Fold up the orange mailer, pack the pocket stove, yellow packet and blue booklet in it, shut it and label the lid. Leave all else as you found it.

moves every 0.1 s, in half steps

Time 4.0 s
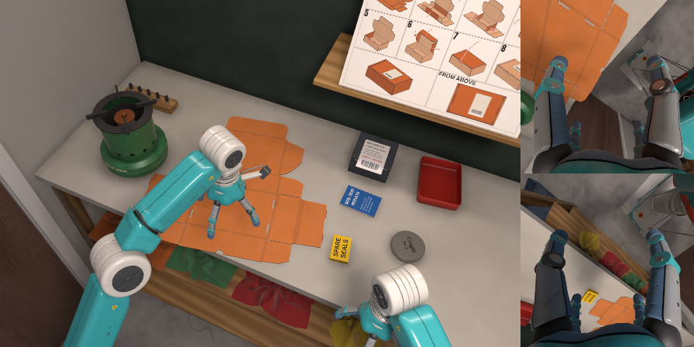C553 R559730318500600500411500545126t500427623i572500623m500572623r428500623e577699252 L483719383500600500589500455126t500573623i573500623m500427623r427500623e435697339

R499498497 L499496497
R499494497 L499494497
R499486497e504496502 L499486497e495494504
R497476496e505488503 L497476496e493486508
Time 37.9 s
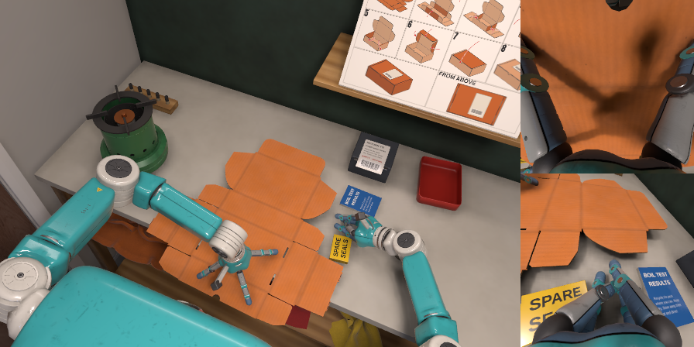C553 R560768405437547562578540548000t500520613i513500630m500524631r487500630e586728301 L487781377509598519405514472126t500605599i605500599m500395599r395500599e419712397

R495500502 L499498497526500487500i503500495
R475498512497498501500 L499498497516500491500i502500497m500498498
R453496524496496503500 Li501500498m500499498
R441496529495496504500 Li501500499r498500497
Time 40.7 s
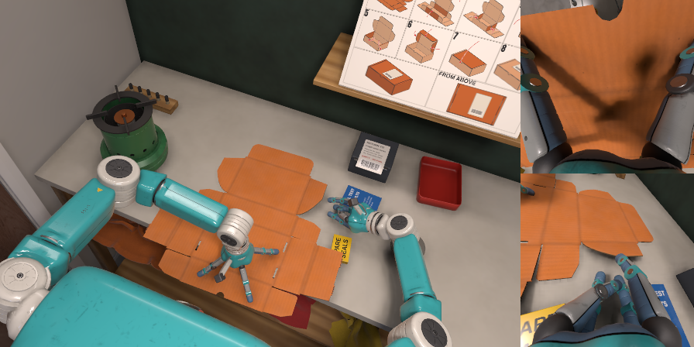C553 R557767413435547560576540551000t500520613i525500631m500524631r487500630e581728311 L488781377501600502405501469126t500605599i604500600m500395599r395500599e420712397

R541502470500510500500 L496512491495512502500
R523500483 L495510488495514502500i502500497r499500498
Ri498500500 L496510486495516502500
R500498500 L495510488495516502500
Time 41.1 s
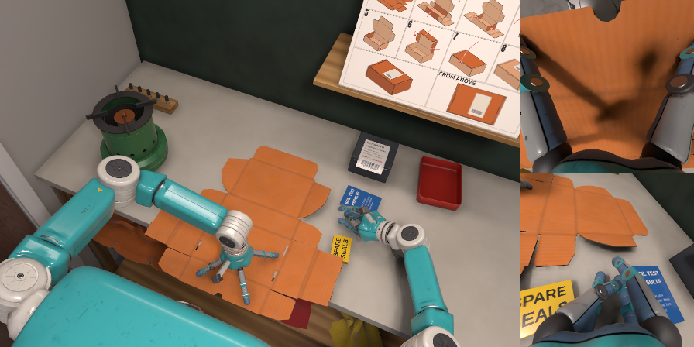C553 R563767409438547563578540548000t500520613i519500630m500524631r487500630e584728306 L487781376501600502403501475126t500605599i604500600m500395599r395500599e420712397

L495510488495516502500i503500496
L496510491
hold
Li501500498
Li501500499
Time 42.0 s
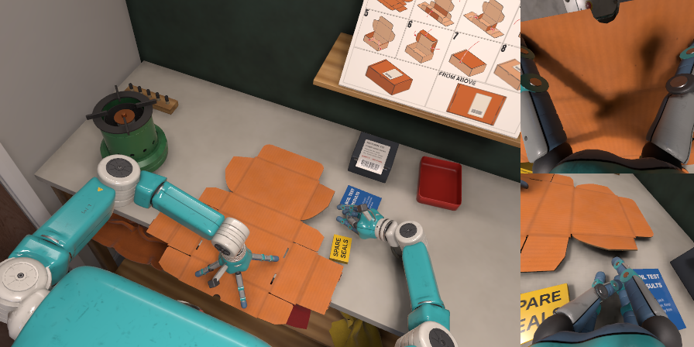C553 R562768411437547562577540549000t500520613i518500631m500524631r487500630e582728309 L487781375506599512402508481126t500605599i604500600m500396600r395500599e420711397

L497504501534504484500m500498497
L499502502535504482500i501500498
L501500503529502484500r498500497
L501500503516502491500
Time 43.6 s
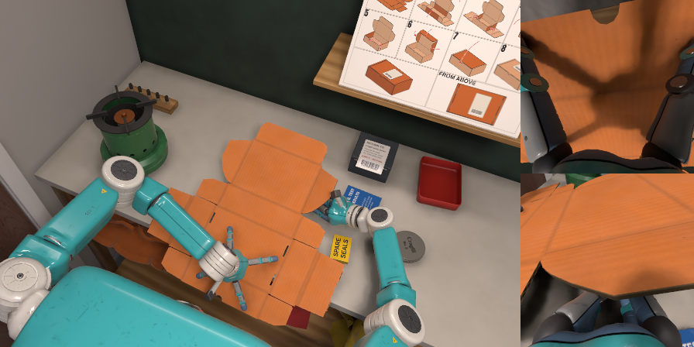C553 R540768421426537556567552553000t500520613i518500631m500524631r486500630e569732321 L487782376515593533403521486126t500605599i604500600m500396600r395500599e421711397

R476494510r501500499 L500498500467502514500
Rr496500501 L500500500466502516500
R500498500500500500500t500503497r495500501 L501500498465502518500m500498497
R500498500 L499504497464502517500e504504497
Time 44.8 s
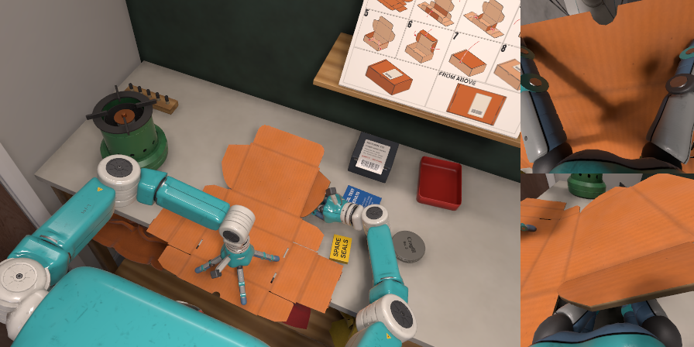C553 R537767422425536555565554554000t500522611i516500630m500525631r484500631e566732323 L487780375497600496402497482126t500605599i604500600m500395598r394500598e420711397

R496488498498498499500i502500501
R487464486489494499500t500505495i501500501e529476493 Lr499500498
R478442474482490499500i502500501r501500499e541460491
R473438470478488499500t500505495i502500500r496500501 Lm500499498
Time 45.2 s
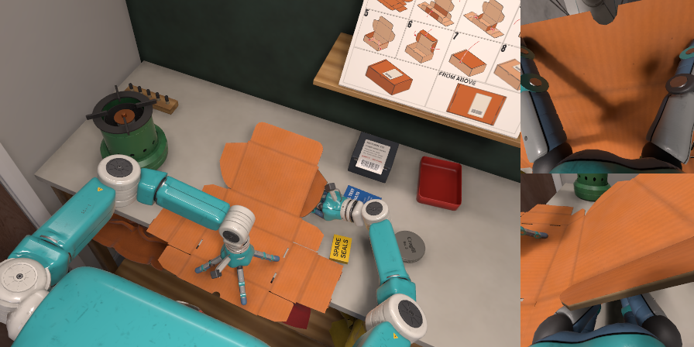C553 R535761419423539550563557553000t500523611i517500631m500526631r488500630e571728322 L487780375497600496402497482126t500605599i604500600m500395598r394500598e420711397

R472444469475486500500i503500500
R474458472472486496500t500505495
R476472473470486493500i501500500r495500501
R476478473470486493500t500504495i499500500m500496499 Lr499500499
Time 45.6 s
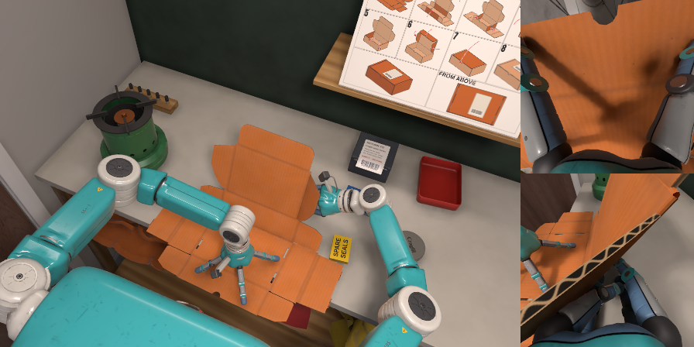C553 R529752413419548533559566547000t500523610i520500631m500526631r484500631e575719323 L487780375497600496402497482126t500605599i604500600m500395598r394500598e420711397

R476480473470486493500t500503496r497500500
R475484471471486491500t500502496
R475488466473486487500t500501498r495500500
R474490461472488485500t500500499r494500500 Lr500500499
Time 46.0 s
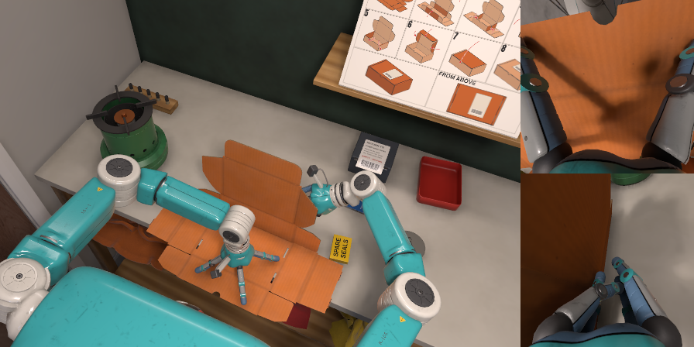C553 R523749406420559514559571538000t500522610i518500631m500525630r487500630e573712327 L487780375497600496402497482126t500605599i604500600m500395598r394500598e421711397

R476492464475490487500r492500500
R488496480t500501500r491500500 Lm500499499
R497498494496498498500r491500500
R501500498r491500501
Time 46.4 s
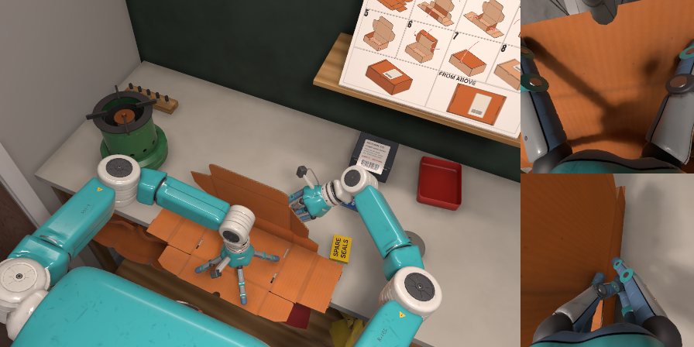C553 R520748400423564503561572533000t500521611i518500631m500525630r485500629e573709328 L487780375497600496402497482126t500605599i604500600m500395599r394500598e420711397

Rt500501499r489500502
Rr488500502 Lr501500500
Rr494500502
Rr496500501
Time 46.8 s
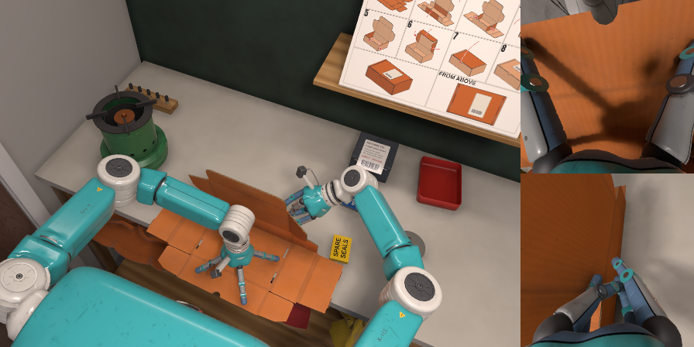C553 R520748400423564503561571533000t500521611i518500631m500525630r480500630e573709328 L487780375498600495402497482126t500605599i604500600m500395599r394500598e420711397

Rr498500501
R510502510507504504500 Lm500498498
R527504530521510511500m500497500r498500501 Lr501500501
R539510546533514515500t500502498e509528484
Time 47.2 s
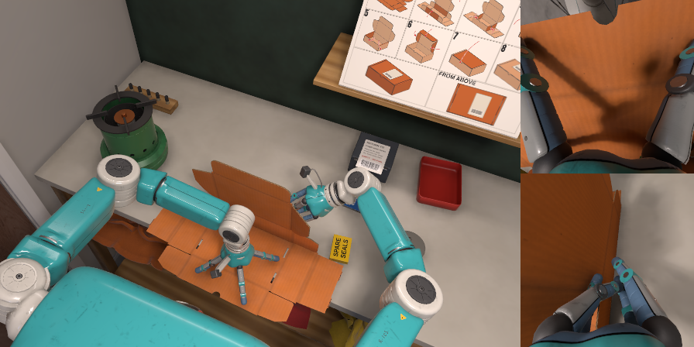C553 R523748403421561510560571537000t500521611i518500631m500525630r480500630e574711327 L487780375498600495402497482126t500605599i604500600m500395599r394500598e420711397

R543518551537516516500t500501499e504536484 Lm500498497
R540526552540518515500t500502498r499500501e500546484
R539536551541520513500t500501499r500500501
R531534540532516508500t500502498r502500500 Lr501500502
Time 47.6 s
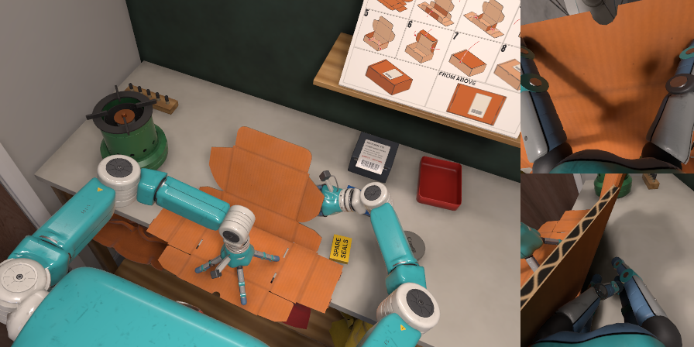C553 R532754414419546536559564549000t500521611i518500631m500525631r478500631e574721324 L487780375497600496402497482126t500605599i604500600m500395598r394500598e421711397

R516520520516508504500r504500499
hold
R502498501500502500500t500501499
Rt500502499
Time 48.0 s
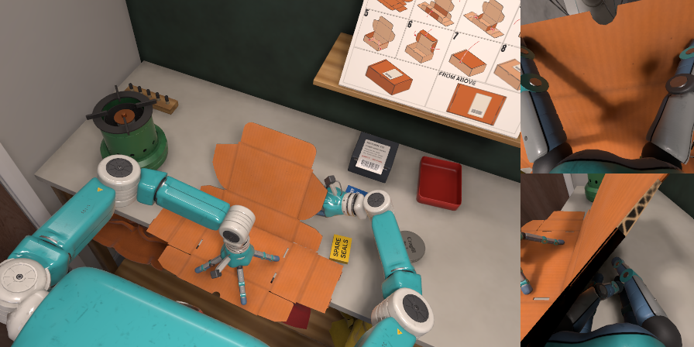C553 R534756417420542543560562551000t500521611i518500631m500525631r482500630e573724323 L487780375497600496402496482126t500605599i604500600m500395598r395500598e421711397

Rt500501499 Lr502500502
L497514494485498503500
L497498494487492495500
Rt500502498 L496480495491484488500m500499498
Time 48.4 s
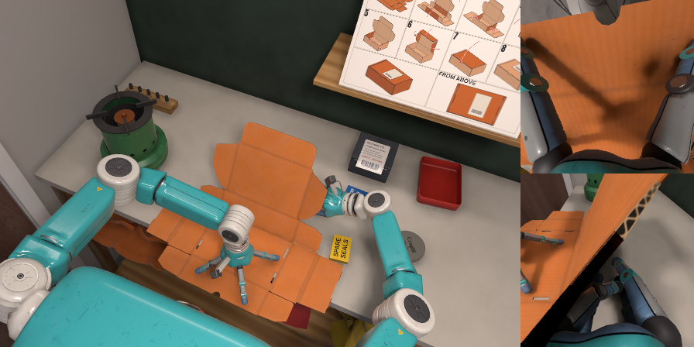C553 R534757417420542543560562551000t500521611i518500631m500525631r482500630e573724323 L487779375500600495402499479126t500605599i604500600m500395599r395500598e419711398

Rt500501499 L493466496493478483500m500499498
Rt500502498 L492450498498474478500m500499498
Rt500501499 L492438502503470474500r497500496
Rt500502498 L492432507505466471500r496500495
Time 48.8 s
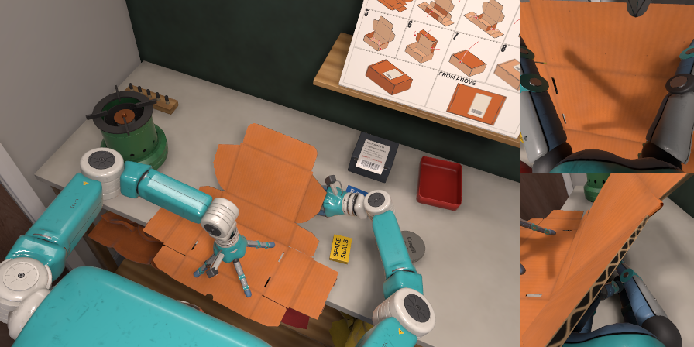C553 R534757417420542543560562551000t500521611i518500631m500525631r482500630e573724323 L486770375516599497409514461126t500605599i604500600m500397602r399500604e409708401

Rt500501499 L492430507506464469500
Rt500502498 L493442505506472476500m500497497e461476509
Rt500501499 L497470501504486489500
Rt500502498
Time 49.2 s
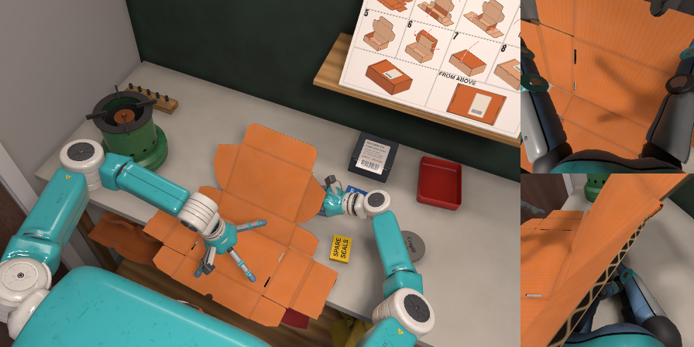C553 R534757417420542543560562551000t500521611i518500631m500525631r482500630e573724323 L485758377533594506422530445126t500605599i604500600m500396601r398500603e402704403

Rt500501499
Rt500502498
Rt500501499
Rt500502498
R498498499t500501499 Lt500495506i498500503m500502502r500500501
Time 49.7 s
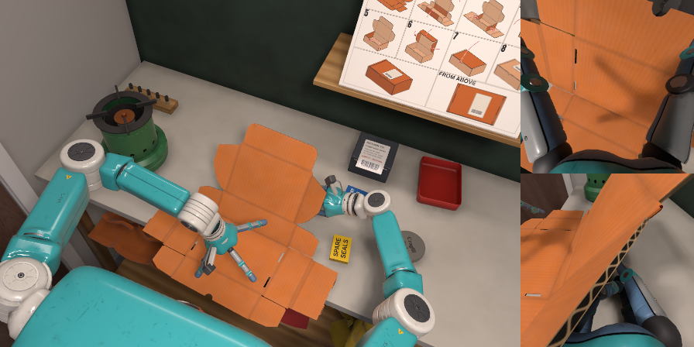C553 R534757417420542543560562551000t500521611i518500631m500525631r482500630e573724323 L485759377533594506422530445126t500605599i604500600m500396600r398500603e402704402

Rt500502498 Lt500471524i482500516m500518516r518500516
Rt500501499 Lt500440532i448500530m500551530r550500528
Rt500502499 Lt500415522i429500528m500568527r569500526
Rt500501499 Lt500405494i434500516m500560515r564500515
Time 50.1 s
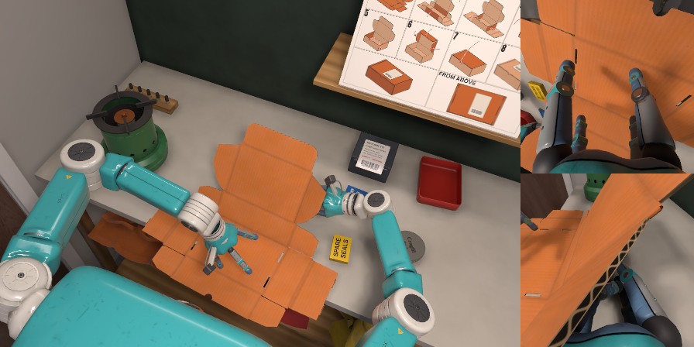C553 R534757417420542543560562551000t500521611i518500631m500525631r482500630e573724323 L485759377533594506422530445072t500534633i554500631m500449631r448500631e402704402

Rt500502498 Lt500428480m500537504r542500503
Li478500499m500514500
Rt500501499 Li487500498m500514498r509500499
Rt500501499m500497499 Lt500495496r506500499
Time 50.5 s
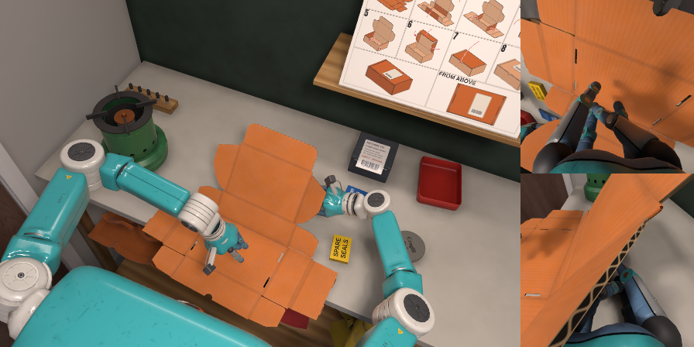C553 R534757417420542543560562551000t500521611i518500631m500525631r482500630e573724323 L485759377533594506422530445000t500482615i521500631m500473632r477500631e402704402

L497498501503488490500i496500499r505500499
L493500501507466470500t500495496
L491502500510452456500t500496496m500507498
L491500500511448454500m500506498r501500500
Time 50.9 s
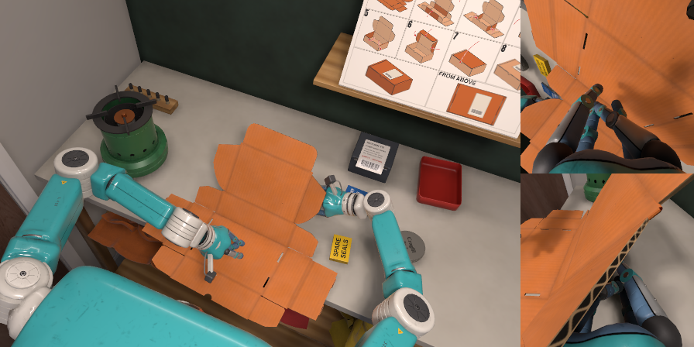C553 R534757417420542543560562551000t500521611i518500631m500525630r482500630e573724323 L484759378550584522448549430000t500484616i518500630m500476632r481500630e396710402

L493500501511446454500m500506498
L496502500512446452500t500494495m500506497
L496502500512446452500t500495496
L497500501512448452500t500496497m500504497
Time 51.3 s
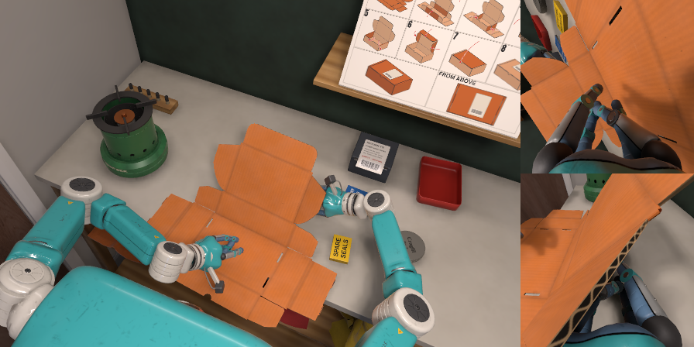C553 R534757417420542543560562551000t500521611i518500631m500525630r482500630e573724323 L484760379560561551499565424000t500482614i518500630m500478631r482500630e393730396

Rm500497500 L497500501512448452500m500503498e516586450
L496504503513448455500t500498498m500502499
L500518504510460465500
Rt500502498 L502542508e500534475
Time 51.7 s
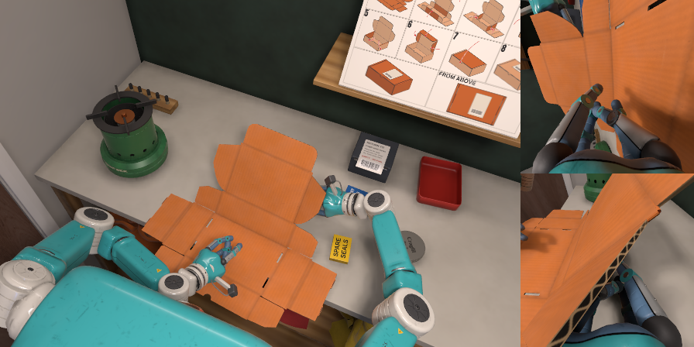C553 R534757417420542543560562551000t500521611i518500631m500525631r482500630e573724323 L483763380555540574541564435000t500481613i518500630m500477630r482500630e397747385

Rt500501499 L503550511e491512491
Rt500502498 L502542508t500498498e490510493
Rt500501499m500497499 L502532501t500498499e493510492
Rt500502498 L499528497t500498498e495508493
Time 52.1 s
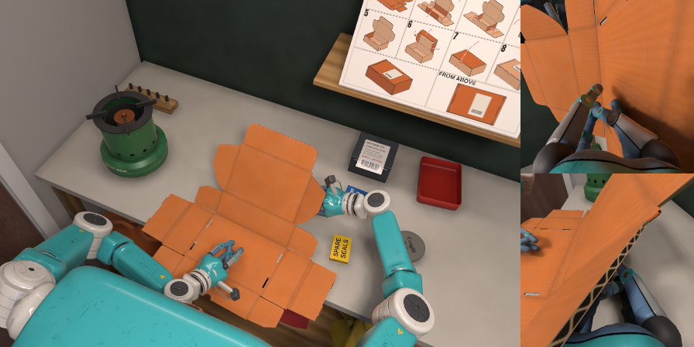C553 R534757417420542543560562551000t500521611i518500631m500525631r482500630e573724323 L484772382555539574541565436000t500480613i518500630m500477630r485500629e395749383

Rt500501499 L499524497500500500500t500498499
Rt500502498 Lt500499499r494500502
hold
Rt500503498
Rt500501499
R503498499t500501499 L504510497r487500504
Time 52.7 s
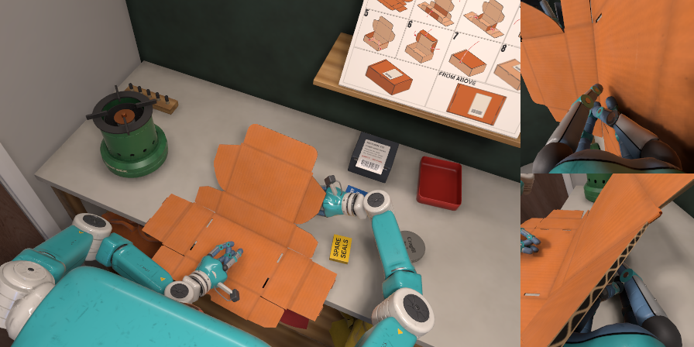C553 R534757417420542543560562551000t500522611i518500631m500525630r482500630e573724323 L484773382554538575541565437000t500480613i518500630m500477630r494500627e395750382

R506498501 L505514498t500498499r485500504
R510496503 L510516499r483500505
R513496505 L515514501r481500506
R513498505 L520514504t500499500r478500506
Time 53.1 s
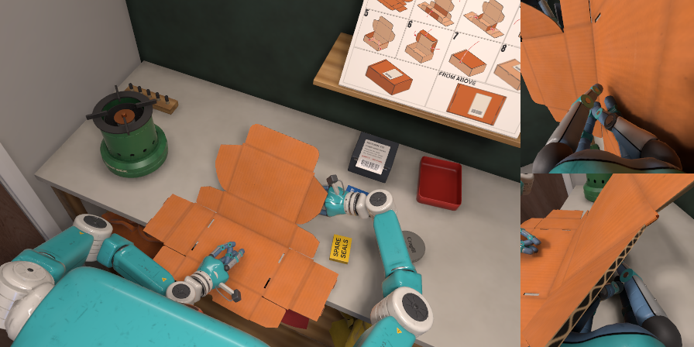C553 R536757418420542543560562551000t500522611i518500631m500525630r482500630e572723324 L485774382554538575541565437000t500480613i518500630m500477630r497500626e396750382

R512498507 L521512507t500499499m500504499r475500506
R509498505 L516510504t500498498r472500506
Lt500499499r470500506
L504512502r467500506
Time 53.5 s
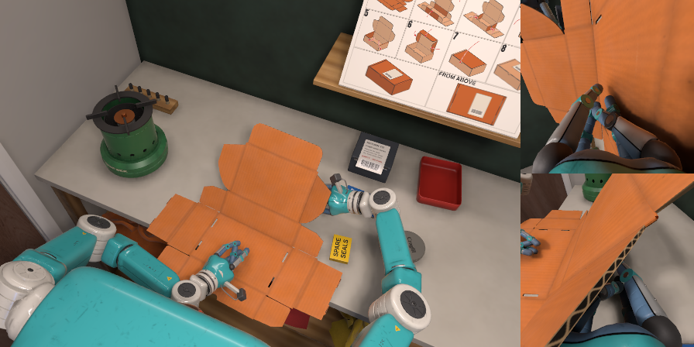C553 R537756418420542543560562551000t500522611i518500631m500525630r482500630e571723325 L488774383555538575542565437000t500480613i518500630m500477630r496500627e398750382

Lt500497498r466500506
Rm500496500
Rt500502498 Lr466500505
R502500501t500501499 Lt500499499r465500505
R503502504m500497499 Lr463500505
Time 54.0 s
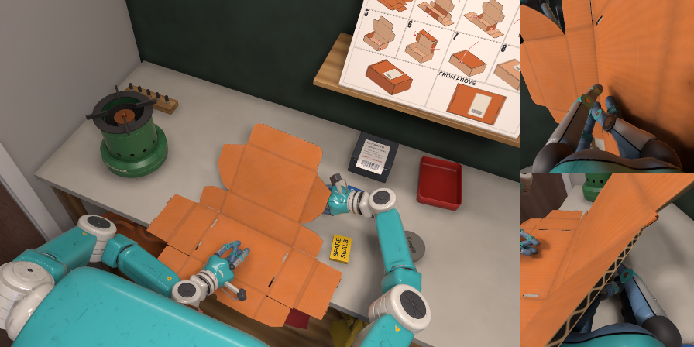C553 R537756418420542543560562551000t500521611i518500631m500525631r482500630e571723325 L488773383555537575542565437000t500479613i518500630m500476630r494500628e398750382

Lt500499498r462500505
Lt500499499r461500504
Rt500502498m500497499 Lt500500499r460500504
Lt500499499r461500504
R498498499 Lt500498498r461500504
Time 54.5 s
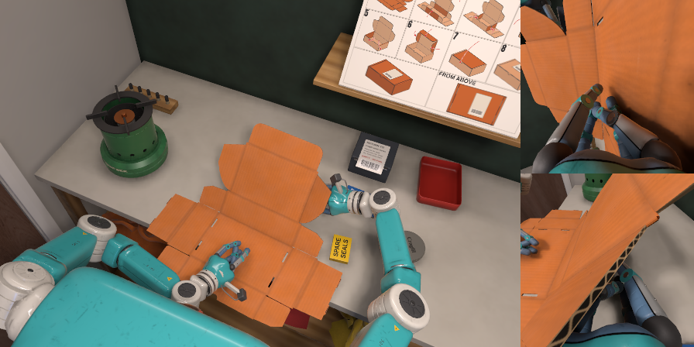C553 R538757418420542543560562551000t500522611i518500631m500525630r482500630e571723325 L488773383555537575542565437000t500480613i518500630m500477630r493500628e398750382

R483490482498504499500t500503498
R466482461496506498500 Lr462500504
R465478456489500499500t500503497
R469478465477492497500 Lt500498499r463500504
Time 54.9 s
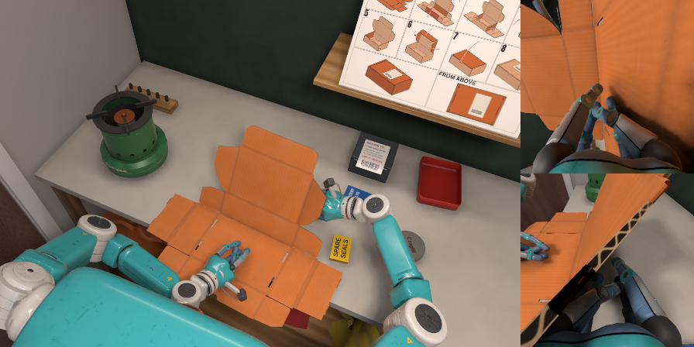C553 R532754412421544543561563548000t500523610i518500631m500525630r482500630e578723318 L488773382555537575542565437000t500480613i518500630m500477630r493500628e398750382

R471478473472486494500 Lt500498498
R473480474470484493500t500503497 Lt500498499r464500504
R475482471468486492500e495458522 Lt500500499
R473484470469486490500t500502498r501500500e493458521 Lt500499499r465500504
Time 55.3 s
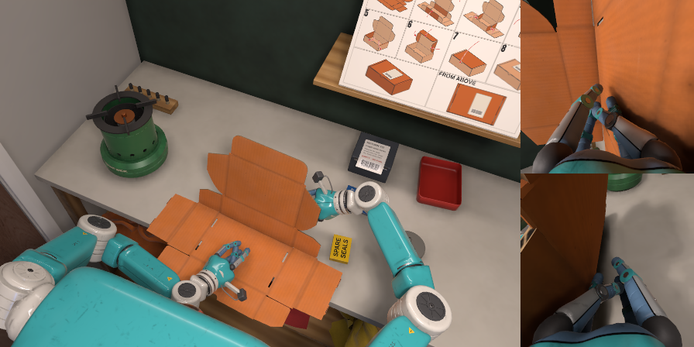C553 R526750405420555523560570539000t500523610i518500631m500526630r482500630e578714322 L488773383555537575542565437000t500480613i518500630m500477630r493500628e398750382

R470488463471486486500t500499500 Lt500500499
R467492457473488483500 Lt500498499
R467498457479492480500t500500499r498500501 Lt500498498r465500504
R467508457486494476500t500501499 Lt500498498r466500504
